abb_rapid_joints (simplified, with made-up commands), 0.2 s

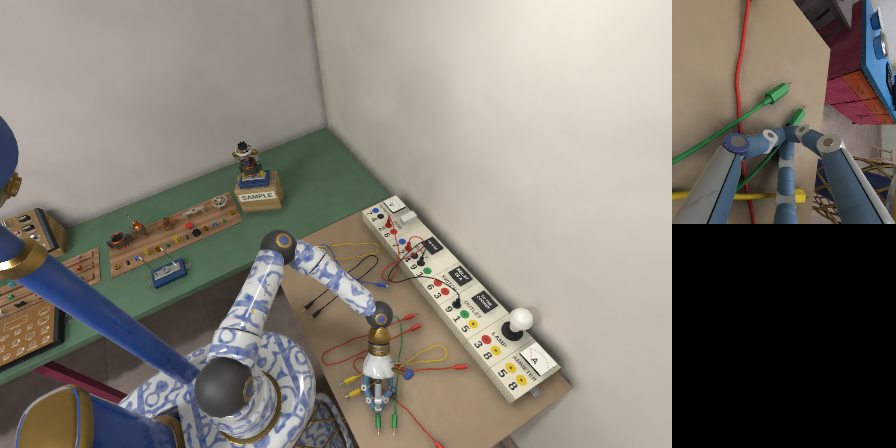R joints -54 85 -58 114 -140 -50 -21, 345 -122 15, -41 -61 -67, -91 21 36, 0, tips 0 -6 145, 7 4 146, -6 7 147. Torso joints 586. Base. Camera 233 -305 1052, 24 60 -76, 88 -47 -10
MoveAbsJ [-53.9,84.9,-58.1,113.8,-139.7,-50.4,-20.6], v10, fine, tool0;
g_MoveTo 0.3;
Set_thumb [0.0,-6.2,144.8];
Set_index [7.5,3.9,146.4];
Set_middle [-6.5,7.4,146.8];
Set_torso [585.8];
Set_base [0.0,0.0,0.0];

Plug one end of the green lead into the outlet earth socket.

MoveAbsJ [-54.3,82.8,-59.8,116.0,-140.8,-50.4,-22.1], v100, fine, tool0;
g_MoveTo 0.0;
Set_thumb [0.0,-3.8,143.8];
Set_index [0.2,0.1,142.6];
Set_middle [-1.3,0.8,143.0];
